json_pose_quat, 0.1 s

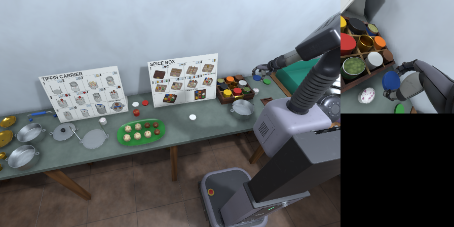R 546 -235 118, 0 -1 -100, 95 32 0, 45, tips 13 10 105, 20 68 105, 5 67 105, -8 36 47. Base. Camera -263 485 916, 62 -10 -78, -19 -98 -2
{"arm": {"position": [0.546, -0.235, 0.118], "rotation": [0.001, 0.584, 0.812, -0.002], "gripper": 0.045, "thumb": [0.013, 0.010, 0.105], "index": [0.020, 0.068, 0.105], "middle": [0.005, 0.067, 0.105], "ring": [-0.008, 0.036, 0.047]}, "base": [0.000, 0.000, 0.000]}

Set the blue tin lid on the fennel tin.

{"arm": {"position": [0.568, -0.171, 0.119], "rotation": [0.001, 0.514, 0.858, -0.002], "gripper": 0.031, "thumb": [0.014, 0.021, 0.104], "index": [0.019, 0.062, 0.104], "middle": [0.005, 0.062, 0.104]}}
